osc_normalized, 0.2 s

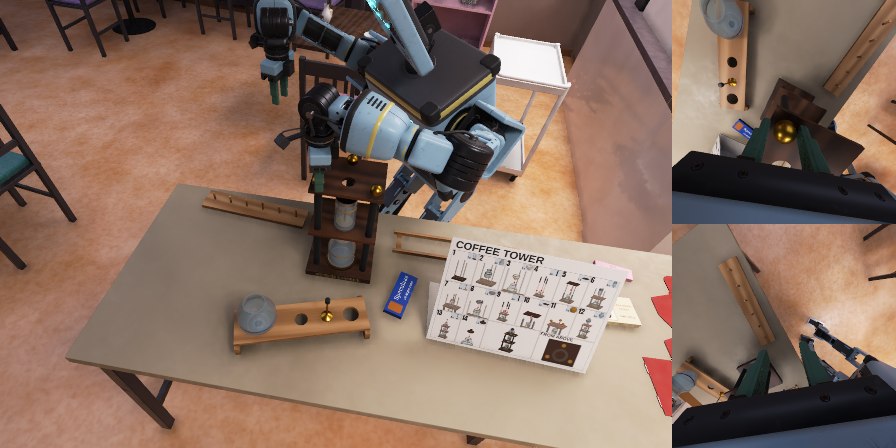R 446 -199 388, -1 -1 -100, -82 -58 1, 42. L 517 155 360, 0 0 -100, -45 -89 0, 38. Base. Camera 881 766 993, -38 -55 -74, -85 52 5

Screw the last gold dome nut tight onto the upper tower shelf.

[0.000, 0.000, 0.000, 0.000, 0.000, 0.000, 0.24, -0.003, -0.005, -0.001, 0.003, -0.001, 0.660, 0.31, 0.000, 0.000, 0.000]
